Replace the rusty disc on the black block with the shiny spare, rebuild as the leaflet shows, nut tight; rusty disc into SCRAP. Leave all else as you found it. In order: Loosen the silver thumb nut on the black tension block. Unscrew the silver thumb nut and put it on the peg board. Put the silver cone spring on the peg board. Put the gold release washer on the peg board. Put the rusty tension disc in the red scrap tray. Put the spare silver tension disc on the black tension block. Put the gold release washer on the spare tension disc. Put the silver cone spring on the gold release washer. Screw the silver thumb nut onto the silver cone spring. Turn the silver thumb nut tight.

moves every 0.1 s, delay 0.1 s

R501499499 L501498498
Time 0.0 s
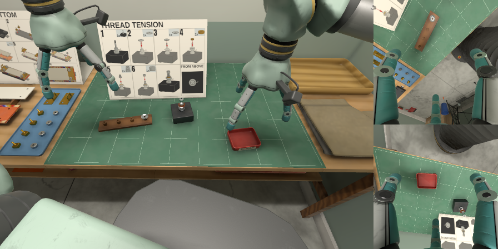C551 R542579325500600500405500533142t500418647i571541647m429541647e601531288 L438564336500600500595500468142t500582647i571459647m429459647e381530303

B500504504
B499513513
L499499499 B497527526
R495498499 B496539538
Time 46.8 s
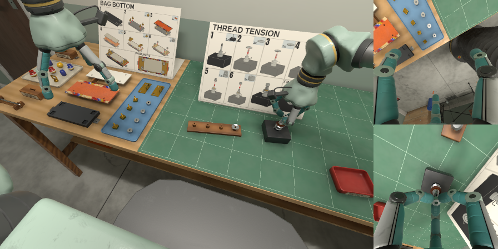C551 R578607349500600500534500594010t500487631i512507632m488506632e608531287 L436563342500600500595500468142t500582647i571459647m429459647e378529308

R465486503500518500500
R451494505500522500500t500502499i497497498m504499498
R438503507500524500500m504500498
R433510507500525500500i497496497
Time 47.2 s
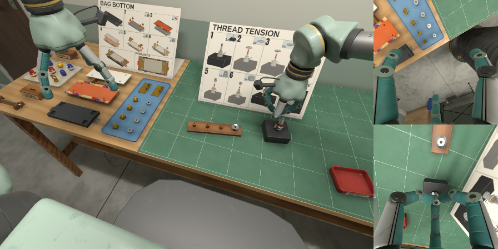C551 R567603350500600500553500585011t500487631i512508632m488506632e603528290 L435563342500600500595500468142t500582647i571459647m429459647e378529308

R429512507501525500500i495496496m504499497
R429513507501525500500i494496496m505498497
R428513507501525500500t500503498i493496495
R428512508500524501500
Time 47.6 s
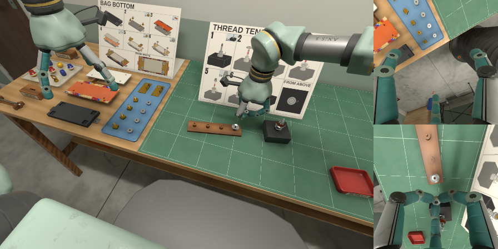C551 R544607353501600500574500567011t500487631i513507632m489506632e590531299 L436564342500600500595500468142t500582647i571459647m429459647e379529308

R428513507500523501500
R429513507500520501500
R434514506501516500500
R442515505501511500500
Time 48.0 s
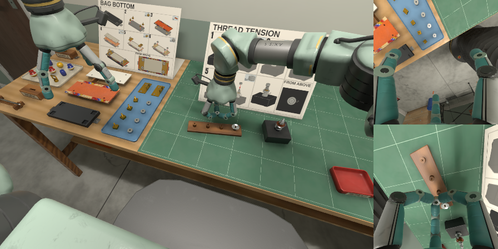C551 R521612356500600499588500547010t500487631i512507632m489506632e572536306 L436563342500600500595500468142t500582647i571459647m429459647e379529308

R456516504t500502499i495496497m504500498
R470515502i496496497m503500498
R484512501
R493509499
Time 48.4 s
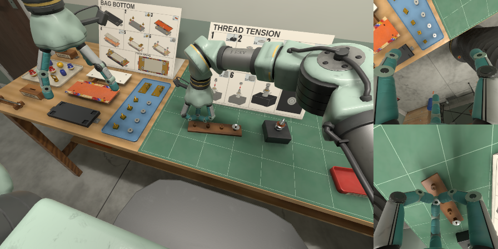C551 R507617358500600500592500540011t500487631i513507632m489506632e557541309 L436563342500600500595500468142t500582647i571459647m429459647e379529308

R498505499t500502499i495497497m503500499
hold
hold
hold
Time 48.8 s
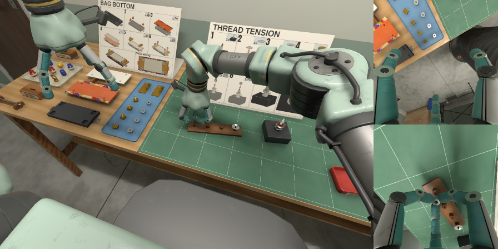C551 R506620358500600500592500540011t500487631i512507632m488506632e555543309 L436563342500600500595500468142t500582647i571459647m429459647e379529308

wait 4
R500499498
R500501496
R499503496
R500505496
R501506498
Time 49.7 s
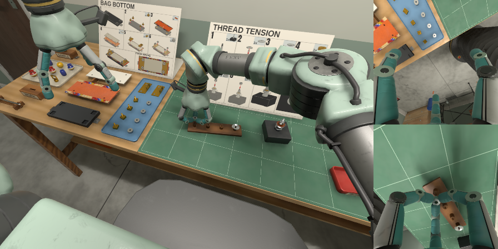C551 R505620357500600500592500540011t500487631i512507632m488506632e555544309 L436563342500600500595500468142t500582647i571459647m429459647e379529308

R501506498
R501506498
R501506498
R501506498
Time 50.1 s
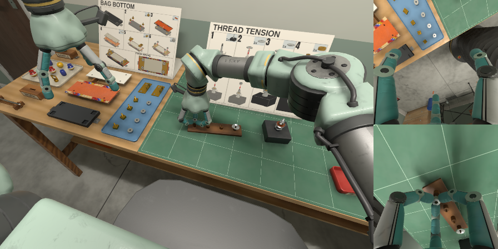C551 R505623357500600500592500540011t500487631i512507632m488506632e555545310 L436563342500600500595500468142t500582647i571459647m429459647e379529308

R500507498
hold
hold
R501500499
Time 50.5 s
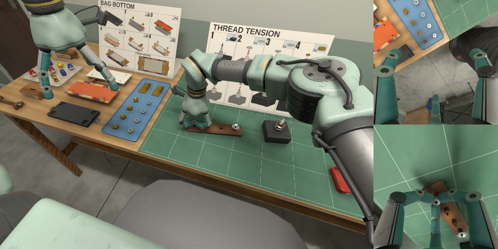C551 R505625357500600500592500540011t500487631i512507632m488506632e555547310 L436563342500600500595500468142t500582647i571459647m429459647e379529308

hold
hold
hold
R501498498t500501500i496498498m502500499
R500496498t500501500i499499500m501500500
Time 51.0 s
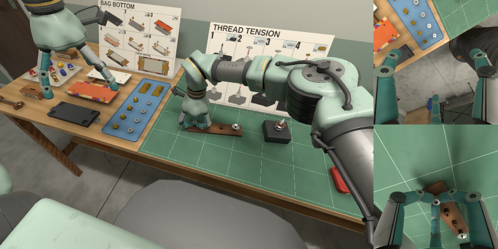C551 R505626357500600500592500540011t500487631i512507632m488506632e555547310 L436563342500600500595500468142t500582647i571459647m429459647e379529308

R501493498t500499500i501500500m499501500
R501488499t500497500i502501500m498501500
R503481498t500496499i503502499m497502499
R506475498t500496500m496502500
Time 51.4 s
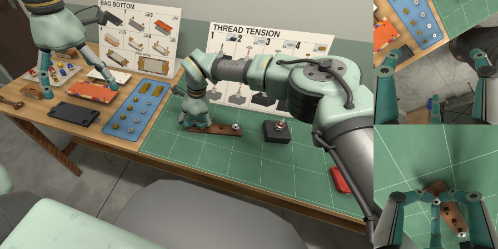C551 R505624357500600500592500540014t500485632i514508633m487507632e555546310 L436563342500600500595500468142t500582647i571459647m429459647e379529308

R519472496m496502500
R533472495t500498501i502501501
R549476493e544485493
R559479492t500499501
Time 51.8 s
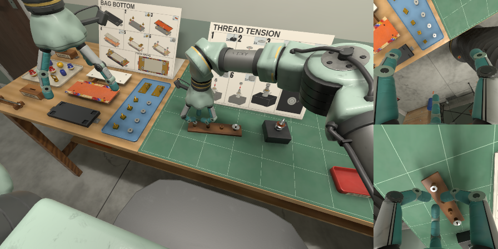C551 R510616357500600500592500540021t500481632i516509632m483509632e560540309 L436564342500600500595500468142t500582647i571459647m429459647e379529308

R565483491
R567484491t500499500
R568485490
R568485491
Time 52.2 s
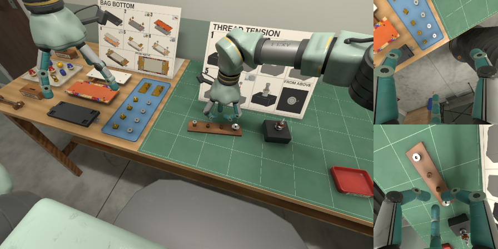C551 R529610355500600500592500540023t500480633i517510633m483509632e578535305 L436563342500600500595500468142t500582647i571459647m429459647e379528308

R568485490
R568485491
R568486491
R567487491
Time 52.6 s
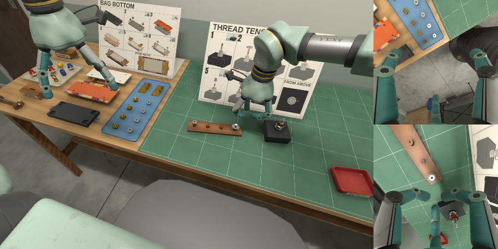C551 R551606352500600500592500540024t500480632i517510633m483509632e594531297 L436563342500600500595500468142t500582647i571459647m429459647e379528308

R561490491
R553493492
R541499494
R529503496
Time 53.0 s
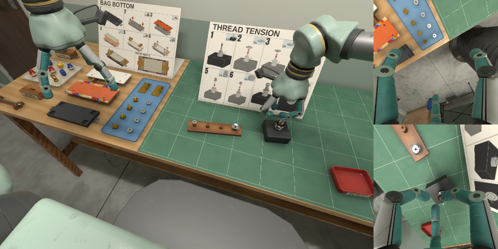C551 R571603350500600500592500540024t500480632i517510633m483509632e605529289 L436563342500600500595500468142t500582647i571459647m429459647e379529308

R516506497
R508506498
R503504498
hold
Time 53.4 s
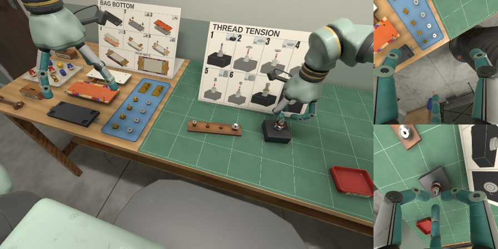C551 R578604349500600500592500540024t500480632i517510633m483509632e609530287 L435563342500600500595500468142t500582647i571459647m429459647e378529308

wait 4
R500499499
hold
hold
R500503499
R500507498
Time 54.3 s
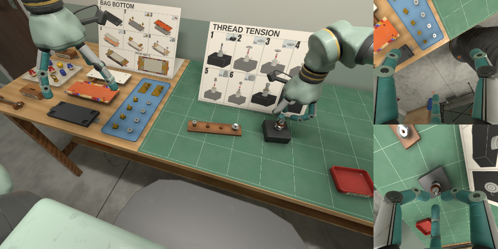C551 R578605349500600500592500540024t500480632i517510633m483509632e609530287 L436563342500600500595500468142t500582647i571459647m429459647e379529308

R500513498
R500517498
R500518499
R500515499
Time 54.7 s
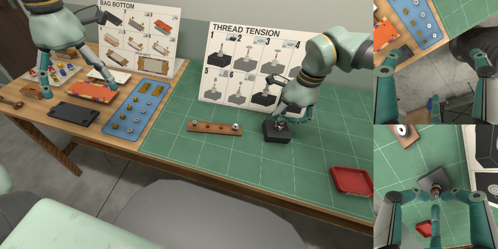C551 R578609349500600500592500540024t500480632i517510633m483509632e609533287 L436563342500600500595500468142t500582647i571459647m429459647e379529308

R501511499
R501507498
hold
hold
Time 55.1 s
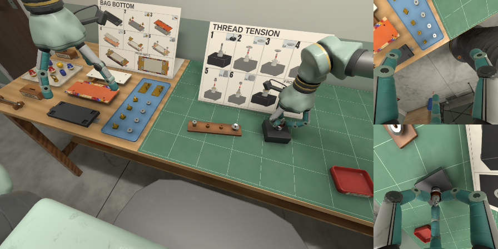C551 R578613349500600500592500540024t500480632i517510633m483509632e609535288 L436563342500600500595500468142t500582647i571459647m429459647e379529308

hold
hold
R500499499t500505500i496498500m504498500
hold
Rt500505500i495497500
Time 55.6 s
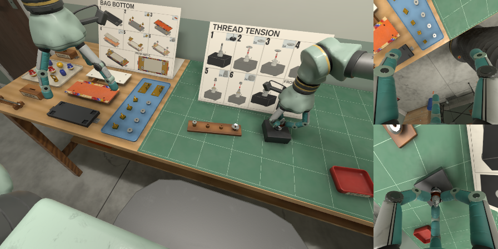C551 R578614349500600500592500540020t500482632i516509633m484509632e609536288 L436563342500600500595500468142t500582647i571459647m429459647e379529308

Rt500504500i495497500m504498500
Rt500504500i495497500m504498500
Rt500504500i495497499m504498500
Rt500500499i498499498m501500499
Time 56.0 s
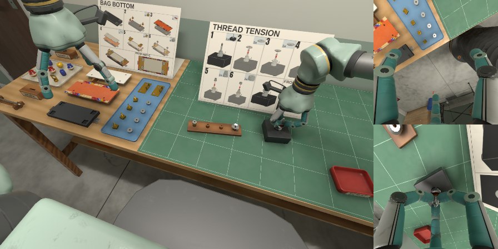C551 R578614349500600500592500540010t500487633i511506634m488507633e609536288 L436563342500600500595500468142t500582647i571459647m429459647e379529308

Rt500501498i496498496m503498497
hold
hold
R500496498i497498498
R500492498i498499499m502499499
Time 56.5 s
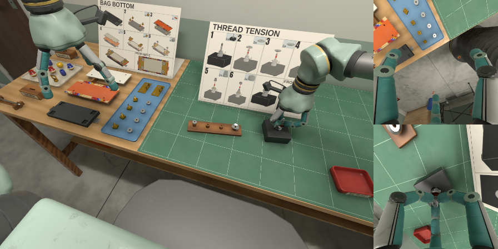C551 R578614349500600500592500540010t500487632i511506632m488506632e609536288 L436563342500600500595500468142t500582647i571459647m429459647e379529308

R501487498
R501483498
R500480499i497498498
R500479499
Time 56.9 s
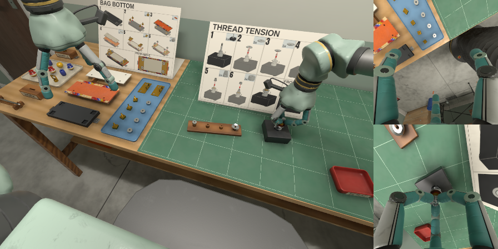C551 R578611349500600500592500540010t500487632i511506633m488506632e609534287 L436563342500600500595500468142t500582647i571459647m429459647e378529308

R494479499
R484481500
R469487502
R453496504
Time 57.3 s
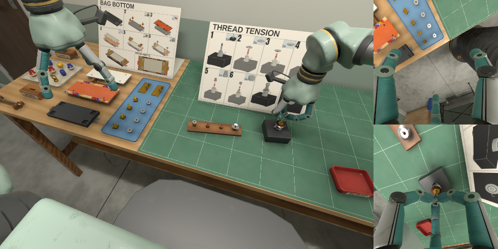C551 R577605349500600500592500540010t500487632i511506633m488506632e608530287 L436563342500600500595500468142t500582647i571459647m429459647e378529308

R441504506
R434510507
R432513507
R431514507
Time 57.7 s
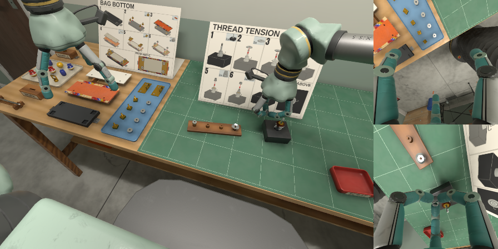C551 R560605351500600500592500540010t500487632i511506633m488506632e599530294 L435563342500600500595500468142t500582647i571459647m429459647e379529308

R431514506
R431515506
R434515506
R439516505
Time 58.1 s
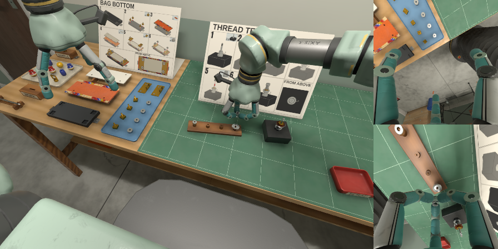C551 R538610354500600500592500540010t500487632i511506633m488506632e583534302 L436563342500600500595500468142t500582647i571459647m429459647e379528308

R451516504
R465516502
R479514501
R490511500
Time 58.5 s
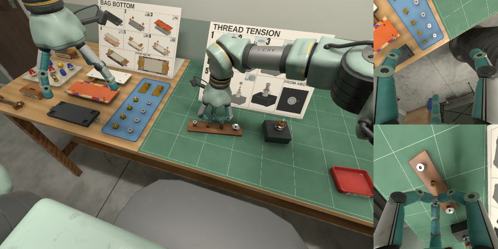C551 R520615356500600500592500540010t500487632i511506633m488506632e569539307 L436563342500600500595500468142t500582647i571459647m429459647e379528308

R497507499
R500503499
hold
hold
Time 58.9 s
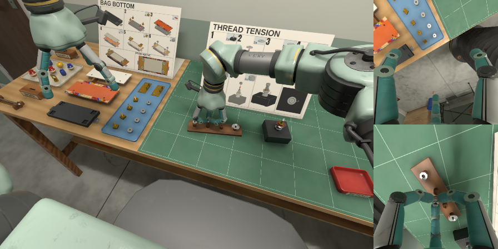C551 R517619356500600500592500540010t500487632i511506633m488506632e567541308 L436563342500600500595500468142t500582647i571459647m429459647e379528308

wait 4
R501500499
R501502499
R502504499
R502505499
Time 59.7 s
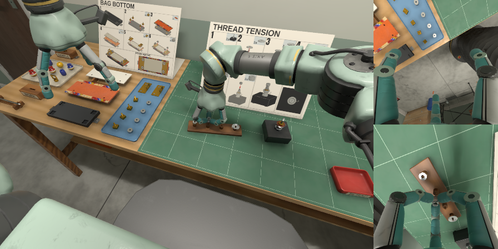C551 R518619356500600500592500540010t500487632i511506633m488506632e567542308 L436563342500600500595500468142t500582647i571459647m429459647e379528308

R501506499
R501507499
R500507498
R501507498
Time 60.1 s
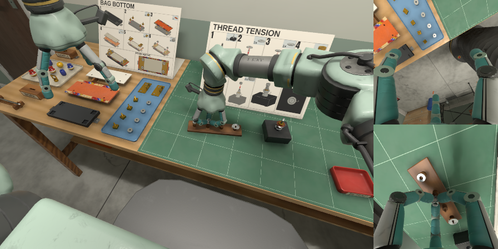C551 R518622356500600500592500540010t500487632i511506633m488506632e566543308 L436563342500600500595500468142t500582647i571459647m429459647e379528308

R501506498
R501506498
R501504499
hold
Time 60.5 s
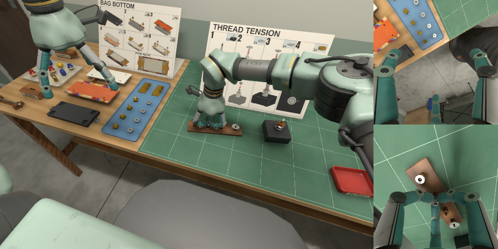C551 R518624356500600500592500540010t500487632i511506633m488506632e566545308 L436563342500600500595500468142t500582647i571459647m429459647e379528308

R500500499
hold
R500499498
hold
Rt500501500i499499499
R501498498t500501500i499500500m501500500
R501496499t500499500i501501500m499501500
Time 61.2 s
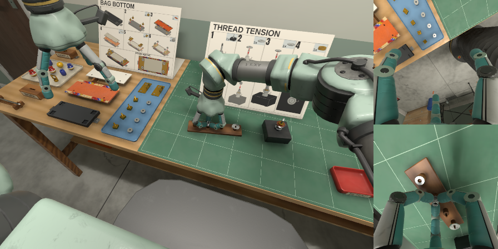C551 R518625356500600500592500540010t500487632i511506633m488506632e566546308 L436563342500600500595500468142t500582647i571459647m429459647e379528308

R501493499t500497500i502501500m498501500
R501488499t500496500i503502500m496502500
R503480498t500496500i504502500
R509474497i504502500
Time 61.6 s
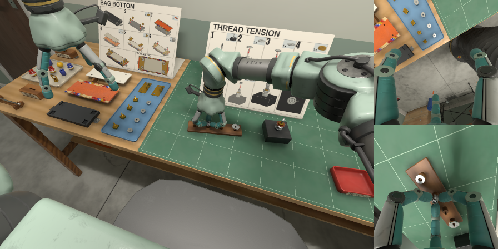C551 R518623356500600500592500540016t500483632i513508633m485508632e566545308 L436563342500600500595500468142t500582647i571459647m429459647e379528308

R522471496m499501500
R536472494t500499500
R550475492
R560478491
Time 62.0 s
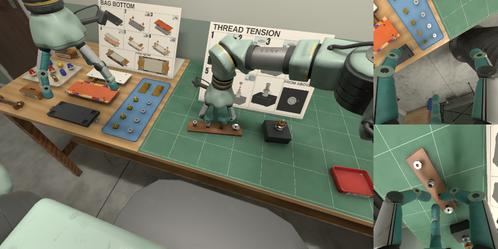C551 R525614355500600500592500540021t500481632i517509633m484509632e572539307 L436563342500600500595500468142t500582647i571459647m429459647e379528308

R565481491
R566482491
R566483490
R565483490e542493477
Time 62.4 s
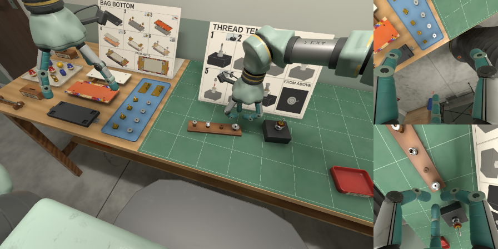C551 R545608353500600500592500540022t500481632i517509633m484509632e587533301 L436563342500600500595500468142t500582647i571459647m429459647e379528308

R565484490
R563485490
R558488491
R550493493
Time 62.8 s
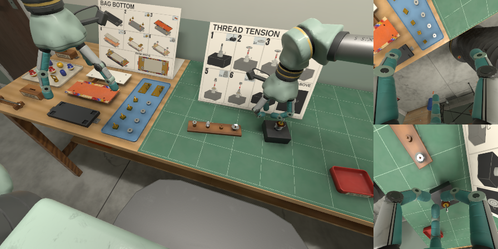C551 R566604351500600500592500540022t500481632i517509633m484509632e601530292 L436563342500600500595500468142t500582647i571459647m429459647e379529308

R537499494
R525504496
R513506497
R506506498
